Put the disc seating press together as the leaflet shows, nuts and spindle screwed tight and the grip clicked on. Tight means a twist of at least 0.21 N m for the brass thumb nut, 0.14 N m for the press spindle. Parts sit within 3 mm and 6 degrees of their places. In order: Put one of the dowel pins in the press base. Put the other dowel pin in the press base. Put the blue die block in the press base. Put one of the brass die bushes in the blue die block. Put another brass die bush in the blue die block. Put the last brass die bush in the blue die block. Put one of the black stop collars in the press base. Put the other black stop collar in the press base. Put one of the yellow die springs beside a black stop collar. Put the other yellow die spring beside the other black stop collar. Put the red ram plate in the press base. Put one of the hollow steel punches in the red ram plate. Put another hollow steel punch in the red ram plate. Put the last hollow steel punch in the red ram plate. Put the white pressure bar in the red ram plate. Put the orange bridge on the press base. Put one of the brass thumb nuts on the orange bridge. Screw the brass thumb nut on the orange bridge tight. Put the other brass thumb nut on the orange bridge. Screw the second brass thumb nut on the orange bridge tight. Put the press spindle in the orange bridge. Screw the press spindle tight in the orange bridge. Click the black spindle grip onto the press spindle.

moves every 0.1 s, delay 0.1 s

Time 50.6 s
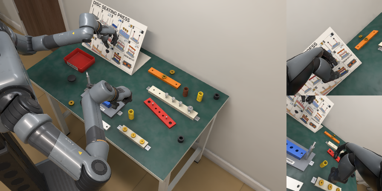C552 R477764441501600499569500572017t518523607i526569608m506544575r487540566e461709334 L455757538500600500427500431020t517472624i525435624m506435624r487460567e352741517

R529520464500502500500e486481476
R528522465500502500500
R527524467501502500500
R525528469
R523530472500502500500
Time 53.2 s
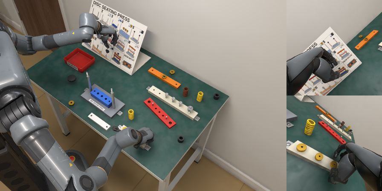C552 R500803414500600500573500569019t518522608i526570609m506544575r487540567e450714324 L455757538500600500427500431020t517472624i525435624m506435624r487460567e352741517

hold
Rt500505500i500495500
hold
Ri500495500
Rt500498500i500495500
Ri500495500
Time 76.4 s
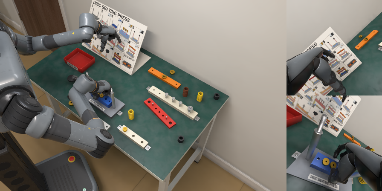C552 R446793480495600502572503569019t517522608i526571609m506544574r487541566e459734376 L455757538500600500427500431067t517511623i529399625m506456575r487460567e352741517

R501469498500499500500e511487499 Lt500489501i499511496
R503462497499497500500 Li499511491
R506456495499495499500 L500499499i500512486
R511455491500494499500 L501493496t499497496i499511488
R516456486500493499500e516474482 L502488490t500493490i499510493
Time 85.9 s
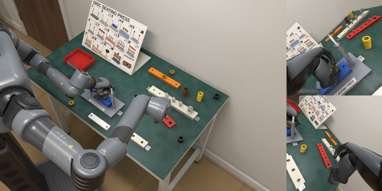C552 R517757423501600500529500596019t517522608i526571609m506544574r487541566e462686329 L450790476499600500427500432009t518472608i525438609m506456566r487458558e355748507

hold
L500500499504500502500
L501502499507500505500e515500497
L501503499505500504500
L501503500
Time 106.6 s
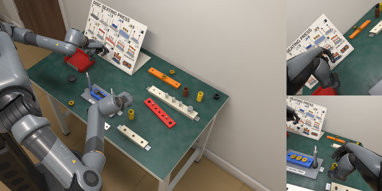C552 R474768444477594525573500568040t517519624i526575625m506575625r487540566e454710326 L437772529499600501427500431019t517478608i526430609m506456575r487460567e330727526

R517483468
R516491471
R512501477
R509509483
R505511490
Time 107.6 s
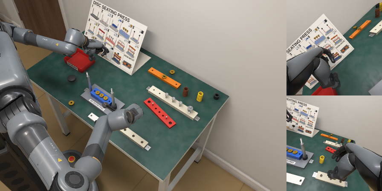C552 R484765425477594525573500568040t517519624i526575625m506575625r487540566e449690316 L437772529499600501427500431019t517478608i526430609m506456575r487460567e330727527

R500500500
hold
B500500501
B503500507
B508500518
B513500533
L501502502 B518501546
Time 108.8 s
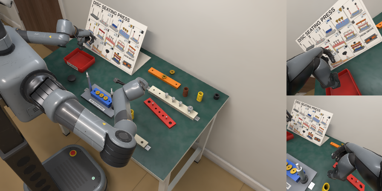C552 R489765466471594518553500585040t517519624i526575625m506575625r487540566e481690348 L416772554499600501448500415019t517478608i526430609m506456575r487460567e315727524

B531502575
B529502572
B527502566
B524502558
B520501547
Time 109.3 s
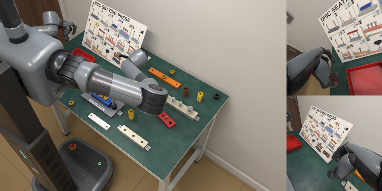C552 R482765512467594508526500597040t517519624i526575625m506575625r487540566e510690400 L387772575499600500475500403019t517478608i526430609m506456575r487460567e297727515

B515501535
R500499498 B510501523
L501499498 B504500511
R500499497 L501499498
hold
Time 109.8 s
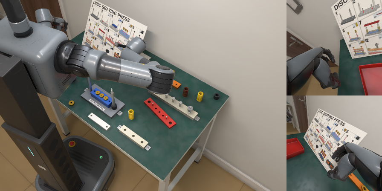C552 R478765523467594506518500598040t517519624i526575625m506575625r487540566e514690414 L379773578499600500482500402019t517478608i526430609m506456575r487460567e293727512

hold
hold
hold
hold
hold
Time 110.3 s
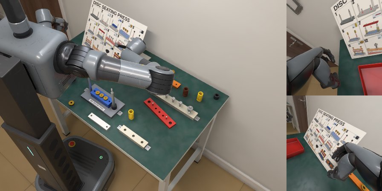C552 R478765522467594506519500598040t517519624i526575625m506575625r487540566e514690414 L379773578499600500482500402019t517478608i526430609m506456575r487460567e294727512

R504494499
R511489499500501500500
R521488499500504500500
R531490498500508500500
R542494495500511500500
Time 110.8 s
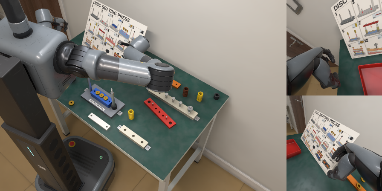C552 R486761522467594508525500597040t517519624i526575625m506575625r487540566e514682412 L379772578499600500482500402019t517478608i526430609m506456575r487460567e293727512

R548497494500513501500
R551501493500514501500
R552503493500515500500
R552506491500516500500
R551507490500517500500
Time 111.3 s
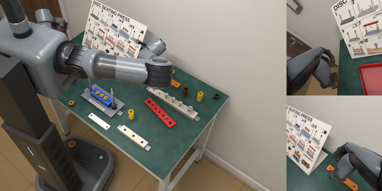C552 R511761519469594516547500588040t517519624i526575625m506575625r487540566e512676409 L379772578499600500482500402019t517478608i526430609m506456575r487460567e293727512

R550508489501517500500
R550509488501518500500
R550510487500518500500
R550511487500518499500
R549511486500519499500
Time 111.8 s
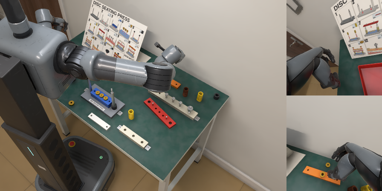C552 R542766513477593527575500566041t517519624i526575625m506575625r487540566e512679407 L379772578499600500482500402019t517478608i526430609m506456575r487460567e293727512

R548512484500519500500
R547512483501518500500
R547514481500518499500e501517502
R546514480500518499500
R546514480501517500500
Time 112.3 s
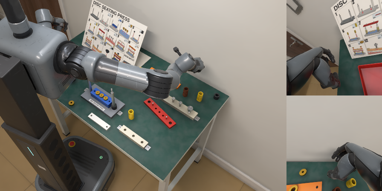C552 R566772505486593533592500540041t517519624i526575625m506575625r487540566e512686407 L379772578499600500482500402019t517478608i526430609m506456575r487460567e293727512

R544515479501516500500
R543516477500516499500
R541518475500516499500
R539519476500514499500
R533521478500512499500
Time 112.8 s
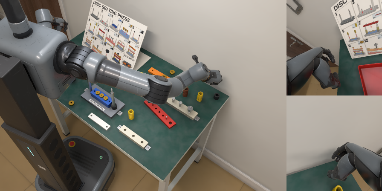C552 R592782491497593537600500508041t517519624i526575625m506575625r487540566e512700411 L379772578499600500482500402019t517478608i526430609m506456575r487460567e293727512

R526522481500510499500
R517522487500507499500
R510521492
R505516496
R502511498500501500500
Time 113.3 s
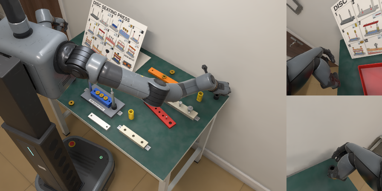C552 R601794484501593537600499498041t517519624i526575625m506575625r487540566e511711417 L379772578499600500482500402019t517478608i526430609m506456575r487460567e293727512

R500506500
hold
R500500500
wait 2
R501506500499500499500
R501512500
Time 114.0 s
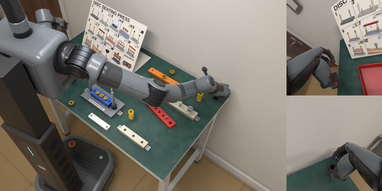C552 R601795484502593537600499497041t517519624i526575625m506575625r487540566e510712418 L379772578499600500482500402019t517478608i526430609m506456575r487460567e293727512

R500515500
R501514499
R500509500
R500504500
R500502499
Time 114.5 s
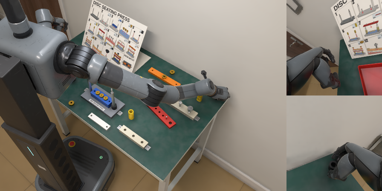C552 R601802484502593537600499497041t517519624i526575625m506575625r487540566e509717422 L379772578499600500482500402019t517478608i526430609m506456575r487460567e293727512

hold
R500501500
hold
hold
hold
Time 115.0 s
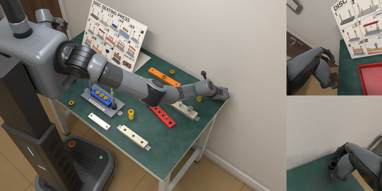C552 R601802484502593537600499497041t517519624i526575625m506575625r487540566e508718422 L379772578499600500482500402019t517478608i526430609m506456575r487460567e293727512

Rt500505500i499494500m500495500
hold
Rt500505500i499493500m500495500
Rt500504500i499493500m500494500
Rt500504500i499493500m500495500
Rt500504500i499493500m500494500
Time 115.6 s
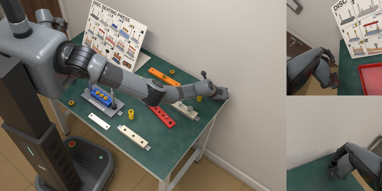C552 R601802484502593537600499497026t517524624i525566625m506567625r487540566e508718422 L379772578499600500482500402019t517478608i526430609m506456575r487460567e293727512

Rt500502499i500497499m500499499
Rt501508498i500496498m500497498r500500499
Rt501513497i500494498m500496498r500500497
Rt501514497i499493498m500495498
Rt501514497i499492498m500494498r500500497
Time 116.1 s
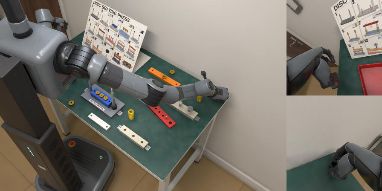C552 R601803484502593536600499497023t516526623i525564625m506566624r487540564e508718422 L379772578499600500482500402019t517478608i526430609m506456575r487460567e293727512

Rr500500497
Rt502513497r500500497
Rr500500497
hold
R500495500r500501497e503493498
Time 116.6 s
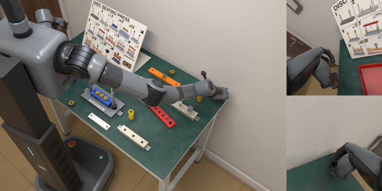C552 R601803484502593537600499497023t516526623i525564625m506565624r487540560e508718422 L379772578499600500482500402019t517478608i526430609m506456575r487460567e293727512

R499488500
R499479500500497500500
R497472500500493500500r500501499
R496466502500488500500
R493464503500484501500
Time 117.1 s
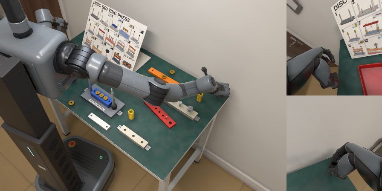C552 R600791485499593536600498507023t516526623i525564625m506565624r487542557e512706416 L379772578499600500482500402019t517478608i526430609m506456575r487460567e293727512

R489464504500482501500
R486466505500482500500
R483469505500482500500
R481471505499482500500
R478474507499481501500
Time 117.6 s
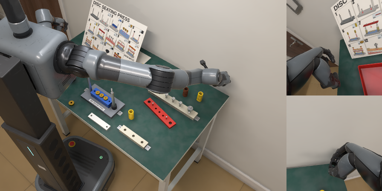C552 R593775487488593534593498536023t516526623i525564625m506565624r487542557e514688414 L379772578499600500482500402019t517478608i526430609m506456575r487460567e293727512

R476477509500481501500
R475479510500481501500
R474481509500481501500
R474483509500481501500
R474485508500481500500
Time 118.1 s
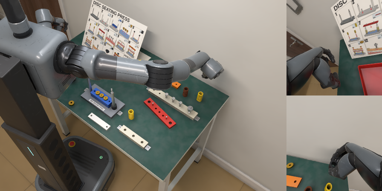C552 R578763491476593527573499568023t516526623i525564625m506565624r487542557e513677410 L379772578499600500482500402019t517478608i526430609m506456575r487460567e293727512

R474486508500481500500
R474488507500481501500
R474489507500481501500
R474490507500481501500
R473491507500481501500
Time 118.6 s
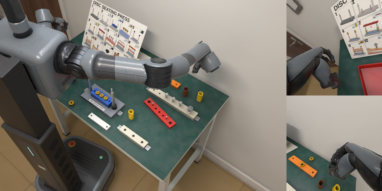C552 R564756494468593516545500589023t516526623i525564625m506565624r487542557e512674409 L379772578499600500482500402019t517478608i526430609m506456575r487460567e293727512

R473492506501481501500t503514497r500501500
R474493506500481500500
R474494506500482500500e501499503
R473494505500482501500
R473494505500482501500
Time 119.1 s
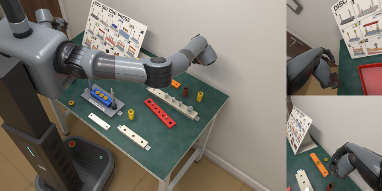C552 R551753496465593506516500599023t517526624i525564625m506565624r486543557e512674409 L379772578499600500482500402019t517478608i526430609m506456575r487460567e293727512

R473495505500481501500
R474495505500481500500
R474496504500482500500
R473497504500482501500
R473496504500482501500
